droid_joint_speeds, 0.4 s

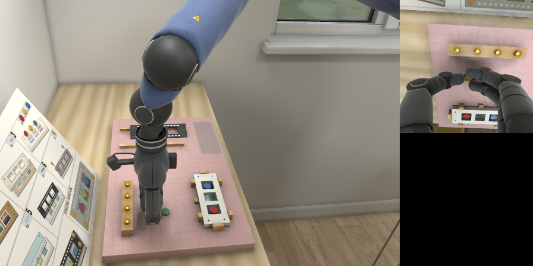R joints 111 7 -122 88 -61 21 -112, 811 77 916, 1 0 -100, 23 -97 0, 3, tips 0 -15 159, 15 7 159, -15 15 161. Torso joints 662. Camera 690 643 1502, 4 -84 -55, -99 -9 6

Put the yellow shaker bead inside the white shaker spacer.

[0.13, 0.27, 0.04, 0.57, 0.02, -0.16, 0.22, 1.00, 0.000, 0.000, 0.000, 0.000, 0.000, 0.000, 0.000, -0.006, -0.003, -0.003]
